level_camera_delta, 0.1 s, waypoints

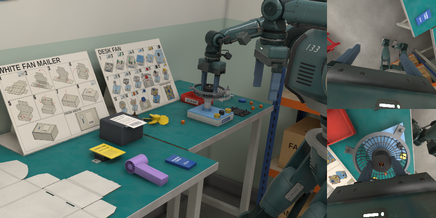R 235 549 1892, 1 100 1, 73 0 -68, 49. L 291 334 1185, 0 100 0, -13 0 99, 110. Base. Camera 679, 3 33 94, 100 -8 0

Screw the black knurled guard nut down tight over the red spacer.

R500500500501602501490 L500501500 B500501500
